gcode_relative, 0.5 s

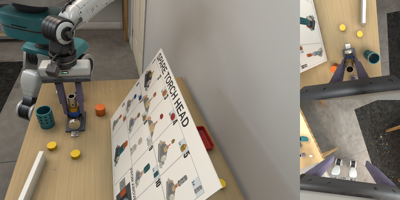R 439 -30 279, 0 0 -100, 0 -100 0, 128. L 437 457 58, 0 0 -100, 46 -89 0, 36. Base. Camera 880 829 547, -75 -21 -63, -32 95 6

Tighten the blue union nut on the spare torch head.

T2 G91 G1 X0.1 Y-0.4 Z-0.2 A-0.1 B0.1 C-59.3 S0.0
